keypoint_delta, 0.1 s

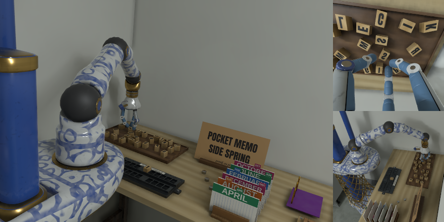R -127 541 1423, 1 100 1, -57 0 82, 21, tips 0 -36 147, 9 5 146, -8 5 147. Base. Camera 611, 3 30 95, 99 -10 0

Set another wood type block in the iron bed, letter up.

R501505500495501504501500497t500500500i500500500m500500500 B500500500
